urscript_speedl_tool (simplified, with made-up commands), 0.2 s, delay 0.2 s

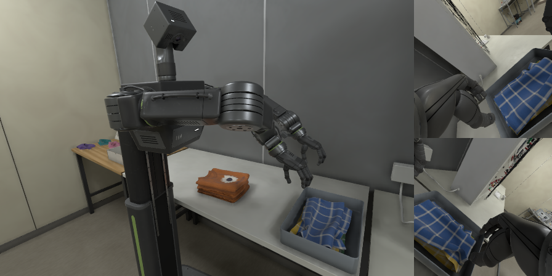R 289 336 619, 10 100 -1, 79 -8 -61, 39, tips 13 14 104, 17 65 105, 3 65 105, -10 65 102, -23 67 92. L 423 335 779, 7 100 -6, -77 9 64, 35, tips 13 -16 104, 17 -63 105, 4 -63 105, -11 -63 102, -23 -65 92. Base. Camera 547, -2 25 97, 100 6 0

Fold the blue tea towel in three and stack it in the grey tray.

right: speedl(in_tool([-0.009, -0.025, -0.033, -0.02, 0.01, -0.02]), a=5)
right: rq_move(7)
right: set_thumb([0.000, -0.034, 0.001])
right: set_index([0.000, 0.019, 0.000])
right: set_middle([0.000, 0.034, 0.000])
right: set_ring([0.000, 0.033, 0.001])
right: set_little([-0.001, 0.027, -0.013])
left: speedl(in_tool([0.004, 0.028, -0.030, 0.00, 0.00, 0.00]), a=5)
left: rq_move(6)
left: set_thumb([0.000, 0.044, 0.001])
left: set_index([0.000, -0.041, 0.001])
left: set_middle([0.000, -0.041, 0.000])
left: set_ring([0.000, -0.042, 0.001])
left: set_little([-0.001, -0.035, -0.014])
set_base([0.000, 0.000, 0.00])
